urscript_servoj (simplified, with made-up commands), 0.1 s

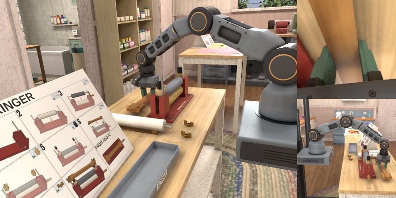R joints 18 59 64 0 57 -108, 615 -183 32, -1 0 -100, 100 0 -1, 35. Torso joints 480. Base. Camera 145 838 420, 40 -85 -34, -91 -40 -6
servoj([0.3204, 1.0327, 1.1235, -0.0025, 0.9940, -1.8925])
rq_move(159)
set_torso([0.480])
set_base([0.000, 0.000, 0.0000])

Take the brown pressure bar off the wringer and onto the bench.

servoj([0.3194, 1.0619, 1.1278, -0.0023, 0.9566, -1.8907])
rq_move(255)
